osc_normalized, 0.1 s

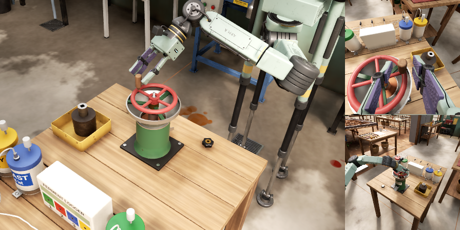R 778 -229 272, 75 -22 -62, -29 -96 -1, 42. Base. Camera 1479 342 902, -63 -41 -66, -58 81 6

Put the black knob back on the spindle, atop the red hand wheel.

[-0.071, 0.077, 0.022, -0.004, 0.053, 0.038, 0.30, 0.000, 0.000, 0.000]
